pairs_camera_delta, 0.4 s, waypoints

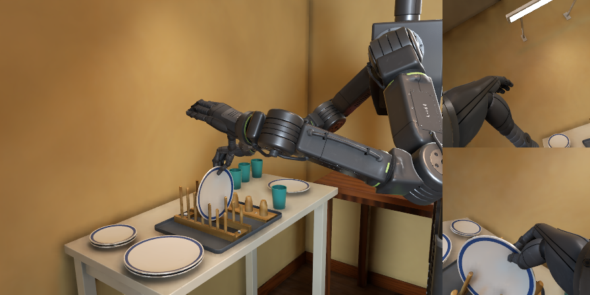R -12 78 1352, -41 89 18, -77 -45 46, 0, tips 14 33 104, 18 43 106, 6 42 103, -10 40 101, -22 48 91. L -17 -35 884, -41 42 81, 62 78 -10, 81, tips 13 20 98, 18 -99 98, 4 -100 100, -11 -100 96, -24 -97 79. Base. Camera 1386, -3 -97 -23

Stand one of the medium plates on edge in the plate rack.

R: position x=-2 y=+16 z=+7 rotation rx=-0.1 ry=+0.0 rz=+0.0 thumb thumb_x=+5 thumb_y=+39 thumb_z=-26 index index_x=-2 index_y=-23 index_z=-12 middle middle_x=-2 middle_y=-10 middle_z=-6 ring ring_x=+0 ring_y=-2 ring_z=-1 little little_x=+0 little_y=+0 little_z=+0 | L: position x=+0 y=+0 z=+0 index index_x=+0 index_y=+0 index_z=+0 ring ring_x=+0 ring_y=-1 ring_z=+0 little little_x=+0 little_y=-1 little_z=-1 | base forward=+0 left=+0 turn_left=+0.0
